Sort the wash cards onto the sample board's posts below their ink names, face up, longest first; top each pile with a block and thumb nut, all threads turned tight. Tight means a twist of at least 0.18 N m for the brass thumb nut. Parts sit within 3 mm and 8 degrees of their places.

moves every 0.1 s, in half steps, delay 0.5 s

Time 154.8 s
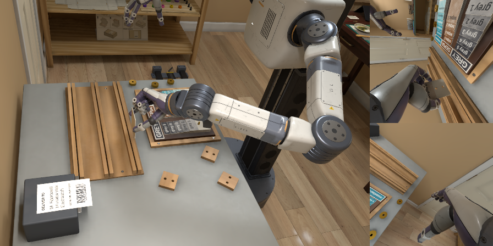C542 R490635520500600500405500470096t515488623i521606624m504606625r487607622l472604602e509601610 L495660425433572481527500404032t515486624i515421625m506456567r490458559l478460553e611629392

L541502545516500450500
L541506547516500450500
L541510547516500451500
L543512547516500451500
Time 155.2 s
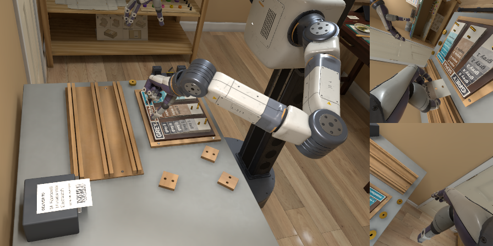C542 R490635520500600500405500470096t515488623i521606624m504606625r487607622l472604602e509601610 L506657435461591489528501404032t515486624i515421625m506456567r490458559l478460553e605625392

L545514548516500451500
L545518548514500451500
L545522548513500453500
L541526545513500459500
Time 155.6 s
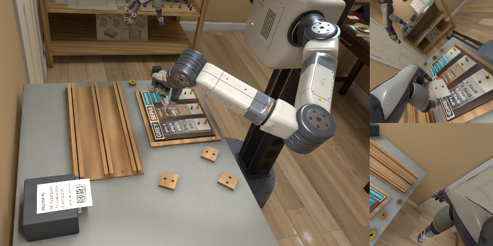C542 R490635520500600500405500470096t515488623i521606624m504606625r487607622l472604602e509601610 L516658445495600500528501404032t515486624i515421625m506456567r490458559l478460553e598623394

L536526538512500467500
L525522527509500477500
L516520516506500485500e493506505
L507512507503500492500
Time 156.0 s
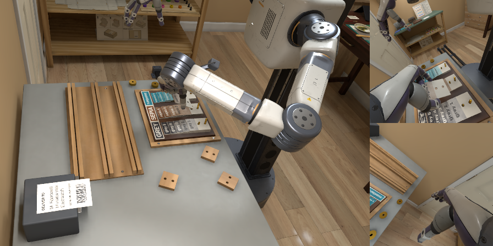C542 R490635520500600500405500470096t515488623i521606624m504606625r487607622l472604602e509601610 L528661457534593511529501404032t515486624i515421625m506456567r490458559l478460553e590627398

hold
hold
hold
L500504500500502496500
